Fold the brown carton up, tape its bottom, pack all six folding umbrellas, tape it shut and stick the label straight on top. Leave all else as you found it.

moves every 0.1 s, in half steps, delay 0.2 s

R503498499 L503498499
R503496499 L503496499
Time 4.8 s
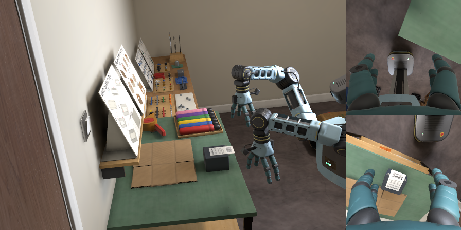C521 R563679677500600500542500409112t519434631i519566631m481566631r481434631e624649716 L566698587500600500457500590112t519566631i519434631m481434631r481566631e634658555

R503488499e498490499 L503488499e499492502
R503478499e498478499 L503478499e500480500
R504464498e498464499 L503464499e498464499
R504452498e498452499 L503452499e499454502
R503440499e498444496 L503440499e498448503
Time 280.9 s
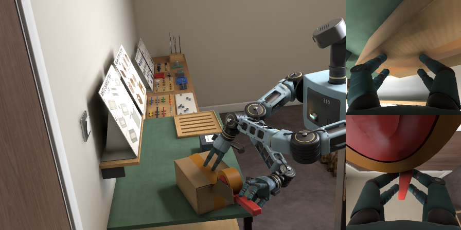C521 R541694537425496434498600496016t519488629i519519631m481516631r481484630e570662641 L520699620453586518465500406064t519539631i519459631m481460631r481540632e596656552

R497532508503502502500 Lt500501500
R497534508
R497536508
R498528511502502501500e510530504
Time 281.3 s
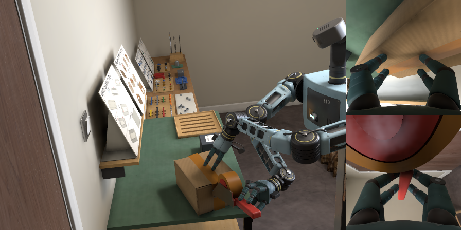C521 R541700537425495434498600495016t519488629i519520631m481516631r481484630e571665640 L520699620453586518465500406064t519540631i519460631m481460631r481540632e596656552

R492490524484502495500t500513494i500466480r500529485
R486446538467502489500
R484412549451502484500 L502506504
R481396554445502482500
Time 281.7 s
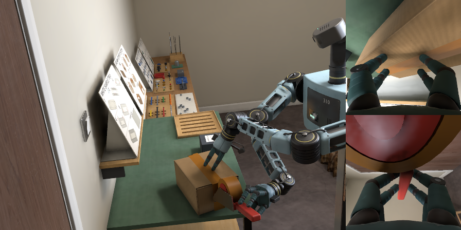C521 R540698540425491435502599483016t519489629i519520631m481516631r481484630e571669643 L520699620453586518465500406064t519540631i519460631m481460631r481540632e596656552

R478396562442502480500
R474402571441502482500
R473408577441502482500
R474414580444502484500
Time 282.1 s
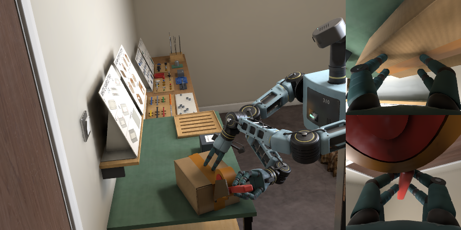C521 R537683549423480440513588455016t519488629i519520631m481516631r481484630e565667652 L520699620453587518465500406064t519540631i519460631m481460631r481540632e596656552

R479432564455502489500t500512496e482494548
R486454541471502494500e489494529 Lt501500501i500499500
R500480500489502498500e502498489
R511498467502500501500e511502467 L502500501
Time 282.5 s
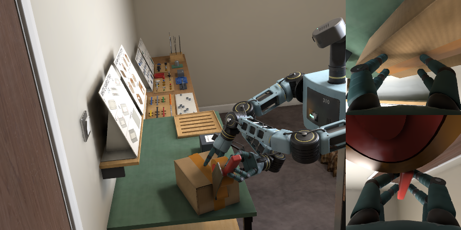C521 R533672560420471447520571432016t519488629i519520631m481516630r481484630e562667661 L520699620453587518465500406064t519541631i519461631m481460631r481540632e596656552

R517506454507500504500i500464479r500529486e516502456 L506470499500502500500t500499500
R518508457510500504500e515502460 L509432496500508500500i500498500
R516506467e513502468 L528396489502528501500i500499500
R517504473508500503500e511502474 L548378483502550501500
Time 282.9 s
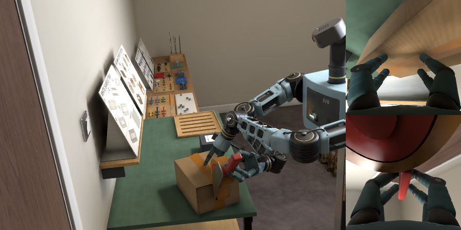C521 R534672554420471447519571432016t519487630i519519631m481516630r481484630e564667655 L520696620453587518464500407064t519540631i519460631m481460631r481540632e595654552

R515502476e510500476 L562374473502566501500
R513504475508500503500 L568372470502574501500
R510504476 L568374470502578501500
R509504478506500501500 L569374472502578501500
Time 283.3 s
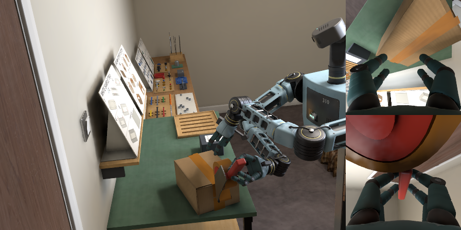C521 R537673550420472447518573434016t519487630i519519631m481515630r481484630e566667651 L529676616460586532437500422064t519540631i519460631m481460631r481540632e598648542

R508502479505500503500 L569374472503578499500
R510502480505500503500 L569374472503578499500
R511502479505498503500 L569374472504580500500
R511502479506498501500 L565380475503576502500
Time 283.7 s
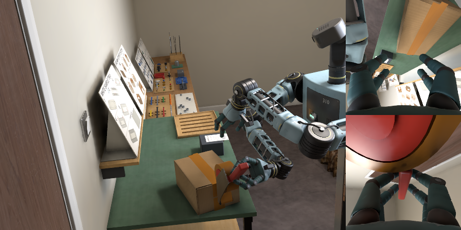C521 R538674545420472446517575436016t519487630i519519631m481515630r481484631e568668647 L541653611479585548408500461064t519540631i519460631m481460631r481540632e600642537

L550412484502556501500
hold
R503498499
hold
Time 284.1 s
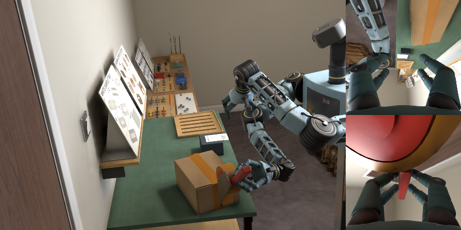C521 R539675543421473445518576437016t519487630i519519631m481515630r481483631e569668645 L549640608493585553401499488064t519540631i519460631m481460631r481540632e600637538

L503498502
hold
hold
hold
R502496504 L502498504
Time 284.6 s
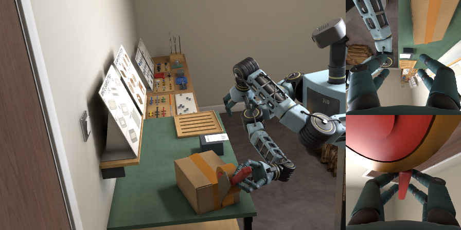C521 R539675542421473445518576437016t519487630i519519631m481515630r481483631e569668645 L549639608494585553401500490064t519540631i519460631m481460631r481540632e600636539

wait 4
Re503512502
Re507528507
R500484507505500503500e504532517 L509498501502498501500t500492500i500508500m500505500r500492500e505498492
R493446519515500507500e483506534 L528492496504492500500t500490500i500510500r500490500
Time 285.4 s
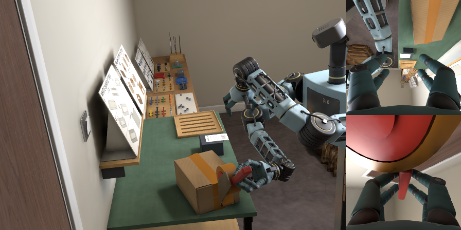C521 R539675543421473445518576437016t519487630i519519631m481515630r481483631e570670646 L549639609494585553401500490064t519540631i519460631m481460631r481540632e600636539

R483408539521500508500e462474554 L549484490508486503500t500495500i500505500m500505500r500495500
R472390563e448454576 L565478486510482504500t500496500i500505500m500505500r500495500
R467398588505500503500e450458587 L571478485511480505500m500505500
R462422610487502499500e461478600 L571478485512480503500t500498499m500502499r500497499
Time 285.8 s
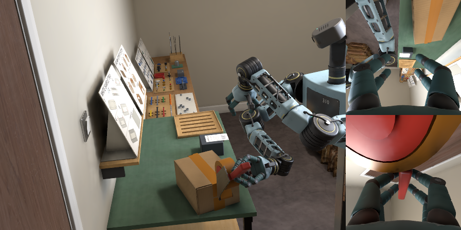C521 R536664547421476443516581444016t519487630i519519631m481515630r481483631e565668653 L555637607489583555401499483049t519532631i519467631m481466631r481533632e603637533

R457444626473502495500e473494608 L570478487512480503500t500499500m500503500
R455460632463502491500e484506613 L570478487511480502500
R455466637460502489500e493508613 L571476485511480502500
R455468637460504489500e501506612 L571476485511480502500
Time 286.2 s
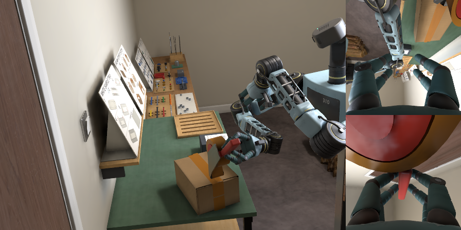C521 R531654563421473445518576437016t519487630i519519631m481515630r481483631e560666671 L564634605481579558404497473045t519530631i519469631m481469631r481530631e609639524

R456468638460504489500e508504611 L572478483512480503500
R457468636459504491500e515500608 L571478485512480503500
R457468636459504491500e520496607 L572478483512480503500
R456468635460504489500e525490603 L571478485512480503500
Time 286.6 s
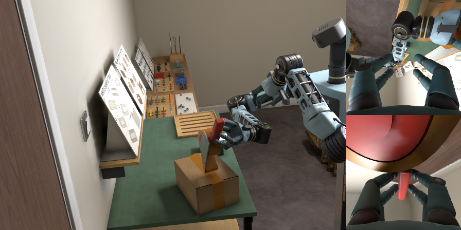C521 R523649586418468453522558422016t519487630i519518631m481515630r481483631e560667690 L575630602472575561408497461044t519530631i519469631m481470631r481530631e616640516

R456468635460504489500e531488602 L571478485511480502500
R456468635460502489500e537484599 L571478485511480502500
R458472632468500492500t499515493i501467480m501469481r501531484e545476601 L565480486511482502500
R462486613499490497500 L546486491
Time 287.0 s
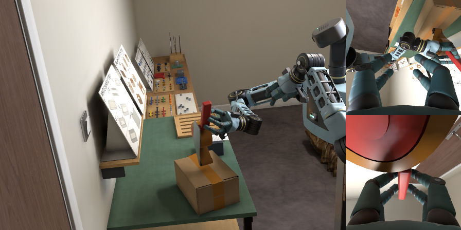C521 R515643611414463464524534409016t519486630i519518630m481515630r481483631e565665707 L587626599462569562414499449044t519530631i519469631m481470631r481530631e623639511

R468504596532482506500 L525492494504494500500
R472524586555476506500 L510496499
R475544586564474503500
R477560589569476496500
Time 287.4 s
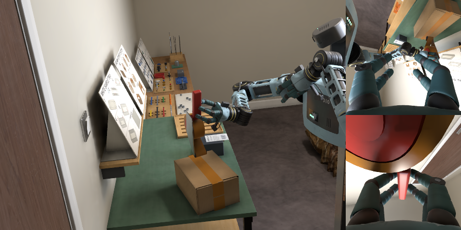C521 R509642626417465457530537412016t519485630i519517630m481515630r481483631e576658726 L593625598458567562417500444044t519530631i519469631m481470631r481530631e627639508

R479572591569476491500
R479584593568476486500
R480586589563478483500
R486572571550484484500
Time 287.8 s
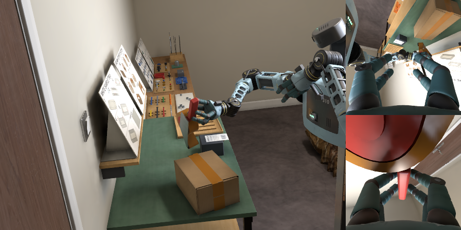C521 R505653639424486436542565436016t519485630i519517630m481514630r481483631e591649739 L593625598459567562417500444044t519530631i519469631m481470631r481530631e627638508

R493548550533486488500
R497534536522490490500
R495532530520494491500
R495532530520496491500
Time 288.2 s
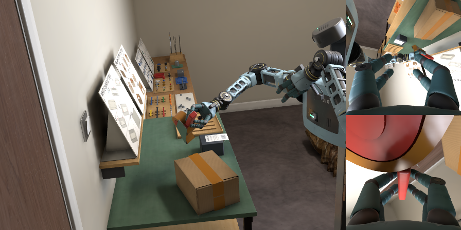C521 R503665651431512428554574461016t519486630i519517630m481514630r481483631e596647741 L593625598459567562417500444044t519530631i519469631m481470631r481530631e626638508

R495532530521494492500e502498501 Le500500500
R494540536525492487500
R492566554536486480500
R485582573545482469500
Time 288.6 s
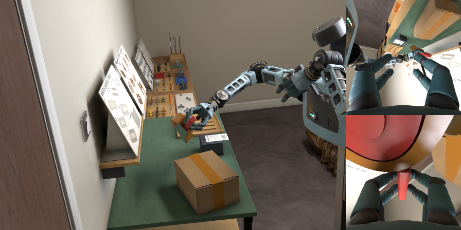C521 R502671655435523427559575471016t519486630i519517630m481514630r481483631e597646742 L593625598459567562417500444044t519530631i519469631m481470631r481530631e627638508

R482596581553476460500m501470482e470518484
R483596579556474452500e452538475 Le496504500
R484588570556476448500
R487578563557478443500
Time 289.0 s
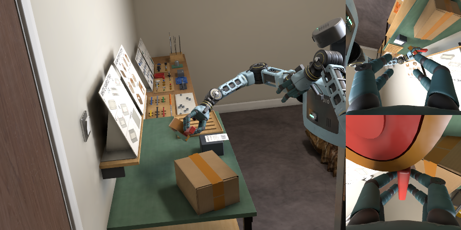C521 R499686667452553430576566498016t519485630i519517630m481514630r481483631e593648740 L593625599459567562417500444044t519530631i519469631m481470631r481530631e626639508

R487568555556482441500
R487564551555482442500
R486570553549486448500
R488566549540488459500
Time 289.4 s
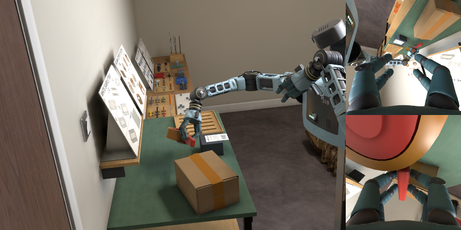C521 R497699676478580444590539521016t519485630i519517630m481514630r481483631e580656730 L593625598459567562417500444044t519530631i519469631m481470631r481530631e626639509

R495544535526494476500t500517492i500469481m500471483
R499518516515496491500
hold
Rt500518492i500470482m500472484
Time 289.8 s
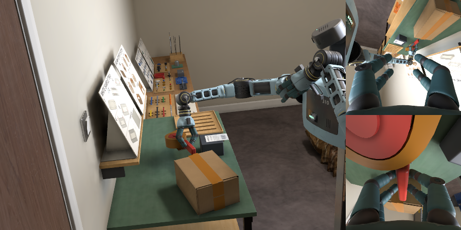C521 R495709684501591459594513532016t519484631i519516630m481514629r481482631e571658720 L592625598459567562417500444044t519530631i519469631m481470631r481530631e626639509

hold
hold
hold
R504496498 L504500498
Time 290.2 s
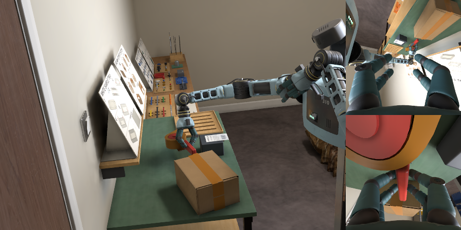C521 R495710685502592461594512532016t519484631i519516630m481514629r481482631e570658719 L593625598459567562417500444044t519530631i519469631m481470631r481530631e626639509

R503494495 L503500495
L504500493
hold
hold
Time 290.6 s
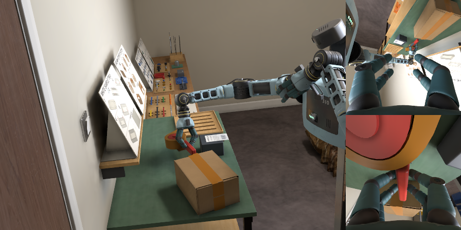C521 R495710684502592461594512532016t519484631i519516630m481514629r481482631e570658719 L593625598459567562417500444044t519530631i519469631m481470631r481530631e627639508

hold
Ri500470483r500532483
B500497500
B499492501
B499484501
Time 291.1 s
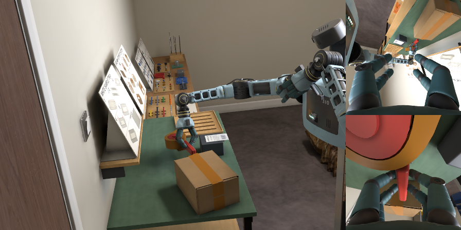C521 R495709684502592461594512532016t519484631i519516630m481514629r481482631e570658720 L593625598459567562417500444044t519530631i519469631m481470631r481530631e627639509

B498475502
B498467502
B497460503
B496454503
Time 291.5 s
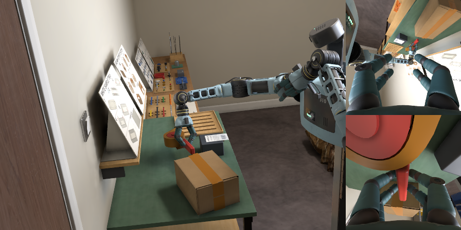C521 R493709692502592461594512533016t519484631i519516630m481514629r481482631e567658728 L591625606458567562417500444044t519530631i519469631m481470631r481530631e625639518

B496448504
Rt500519491m500473485r500532482 B496444504
B496439504
B495436504
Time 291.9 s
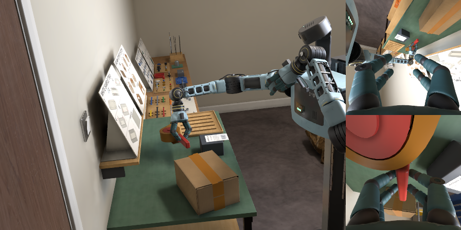C521 R487709711502592461593512534016t519484631i519516630m481514629r481482631e561658748 L586625626458567561418500443044t519530631i519469631m481470631r481530631e621639537

B495433505
B495432505
B495431505
B495432505
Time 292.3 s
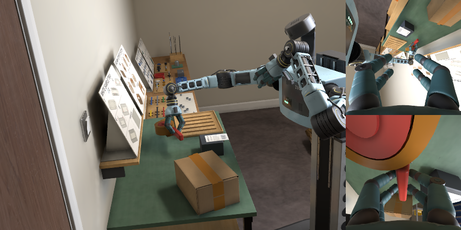C521 R479709736503592461593512535016t519484631i519516630m481514629r481482631e553658773 L579625652457567561419500442044t519530631i519469631m481470631r481530631e615639564

B495433505
B495436504
B495440504
B496444504
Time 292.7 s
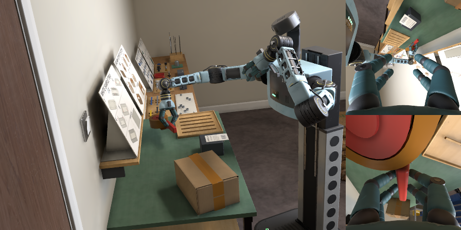C521 R470710760503592461592512536016t519484631i519516630m481514629r481482631e544658798 L571625678456567560419500441044t519530631i519469631m481470631r481530631e609639590

B496449504
B497455503
B497462503
B498469502
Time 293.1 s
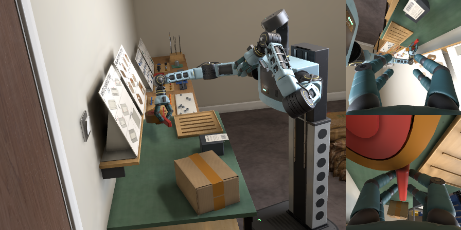C521 R464710779504592461592512537016t519484631i519516630m481514629r481482631e537658818 L565625699455567559420500440044t519530631i519469631m481470631r481530631e605639610

Ri500471484m500473486r500533481 B498477502
B499485501
B499493500
hold
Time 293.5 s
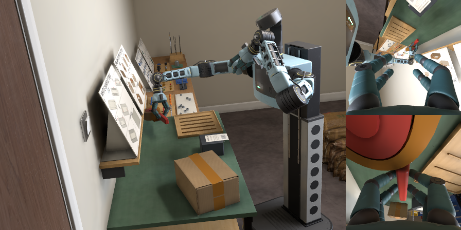C521 R460710789504592461592512538016t519484631i519516630m481514629r481483631e533658828 L562625708455567559420500439044t519530631i519469631m481470631r481530631e602639620

hold
hold
hold
hold
